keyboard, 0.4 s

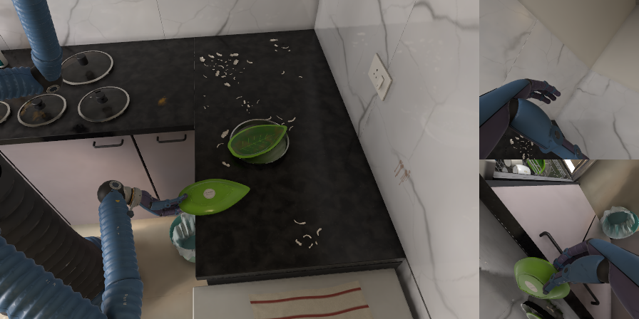R -210 979 576, 97 -7 22, 9 99 -9, 18, tips 15 23 144, 23 55 143, 6 56 142, -11 56 137. L -371 387 1006, 99 15 -3, -5 14 -99, 116, tips 15 27 139, 23 -111 142, 6 -111 142, -11 -112 137. Camera 1895, -2 80 61, 100 2 0

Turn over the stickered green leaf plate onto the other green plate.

R> x8 index 0 -8 0 middle 0 -7 0 ring 0 -7 0
